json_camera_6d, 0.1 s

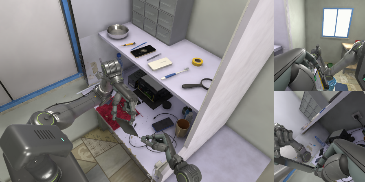R 38 228 876, -92 -9 37, 34 -65 68, 0, tips 18 48 148, 20 61 150, 7 52 81, -12 49 72, -26 48 66. L -61 125 821, -14 99 8, -88 -17 44, 45, tips 21 -14 148, 20 -98 149, 8 -54 74, -12 -51 67, -26 -50 61. Camera 1131, 3 -69 -72
{"right": {"position": [0.038, 0.228, 0.876], "rotation": [-0.179, -0.757, -0.629, 0.340, -0.647, 0.682], "gripper": 0.000, "thumb": [0.018, 0.048, 0.148], "index": [0.020, 0.061, 0.150], "middle": [0.007, 0.052, 0.081], "ring": [-0.012, 0.049, 0.072], "little": [-0.026, 0.048, 0.066]}, "left": {"position": [-0.061, 0.125, 0.821], "rotation": [-0.450, 0.010, -0.893, -0.881, -0.165, 0.442], "gripper": 0.045, "thumb": [0.021, -0.014, 0.148], "index": [0.020, -0.098, 0.149], "middle": [0.008, -0.054, 0.074], "ring": [-0.012, -0.051, 0.067], "little": [-0.026, -0.050, 0.061]}}

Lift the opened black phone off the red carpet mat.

{"right": {"position": [0.039, 0.225, 0.878], "rotation": [-0.199, -0.732, -0.651, 0.337, -0.675, 0.656], "gripper": 0.000, "thumb": [0.019, 0.053, 0.147], "index": [0.021, 0.057, 0.148], "middle": [0.007, 0.052, 0.081], "ring": [-0.012, 0.049, 0.072], "little": [-0.025, 0.047, 0.067]}, "left": {"position": [-0.061, 0.124, 0.821], "rotation": [-0.451, 0.011, -0.893, -0.881, -0.165, 0.443], "gripper": 0.029, "thumb": [0.024, -0.057, 0.137], "index": [0.023, -0.054, 0.138], "middle": [0.008, -0.053, 0.075], "ring": [-0.013, -0.051, 0.067], "little": [-0.026, -0.050, 0.060]}}
